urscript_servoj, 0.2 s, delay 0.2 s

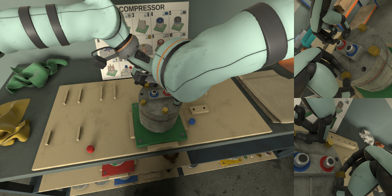R joints 141 51 -107 128 118 -100 165, 445 -99 161, 0 0 -100, 83 -55 0, 4, tips 13 26 90, 15 49 92, 5 37 57. L joints 109 50 -79 95 141 -66 -18, 495 -8 160, 0 1 -100, 13 99 1, 4, tips 15 -26 90, 16 -50 90, 6 -37 58. Torso joints 155. Base. Head -1 37. Camera 207 0 460, 63 -1 -78, -2 -100 1
servoj([2.4584, 0.8914, -1.8717, 2.2408, 2.0575, -1.7439, 2.8783]) # right
rq_move(241) # right
set_thumb([0.013, 0.026, 0.090]) # right
set_index([0.015, 0.049, 0.092]) # right
set_middle([0.005, 0.037, 0.057]) # right
servoj([1.9052, 0.8751, -1.3867, 1.6561, 2.4663, -1.1590, -0.3173]) # left
rq_move(241) # left
set_thumb([0.015, -0.026, 0.090]) # left
set_index([0.016, -0.050, 0.090]) # left
set_middle([0.006, -0.037, 0.058]) # left
set_torso([0.155])
set_base([0.000, 0.000, 0.0000])
set_head([-0.0167, 0.6457])

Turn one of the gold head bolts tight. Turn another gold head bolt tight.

servoj([2.1387, 1.2187, -1.5954, 2.3820, 1.6244, -1.4017, 1.9182]) # right
rq_move(242) # right
set_thumb([0.014, 0.029, 0.090]) # right
set_index([0.015, 0.051, 0.091]) # right
set_middle([0.005, 0.037, 0.063]) # right
servoj([2.2473, 0.9411, -1.7740, 1.9702, 1.7481, -0.7896, 0.9398]) # left
rq_move(244) # left
set_thumb([0.015, -0.030, 0.090]) # left
set_index([0.015, -0.053, 0.091]) # left
set_middle([0.006, -0.037, 0.062]) # left
set_base([0.000, 0.000, -0.0001])
